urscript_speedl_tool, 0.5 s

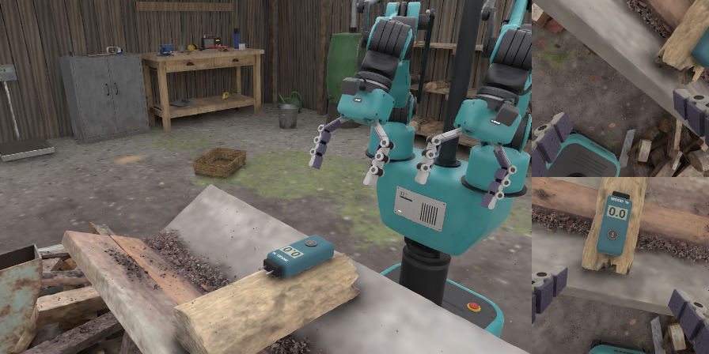R 131 270 673, -34 89 -31, -63 3 78, 116. L 324 292 634, -35 91 -20, -94 -35 5, 116. Camera 1285, 0 37 93, 100 1 0

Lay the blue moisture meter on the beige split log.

halt
